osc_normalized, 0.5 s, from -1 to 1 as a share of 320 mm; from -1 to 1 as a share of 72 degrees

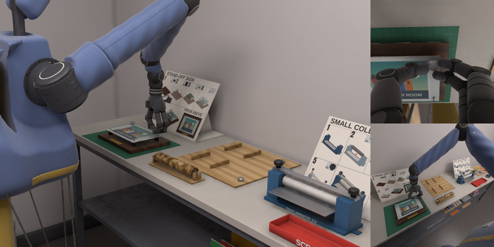R 712 91 61, -1 0 -100, -14 -99 0, 11, tips 0 -18 158, 15 20 160, -15 11 160. Camera -678 -1639 766, 64 71 -29, 74 -67 1

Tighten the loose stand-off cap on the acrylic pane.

[0.010, 0.002, -0.001, -0.003, -0.005, -0.770, 1.00, 0.000, 0.000, 0.000, 0.000, 0.000, 0.000, 0.000, 0.000, 0.000]
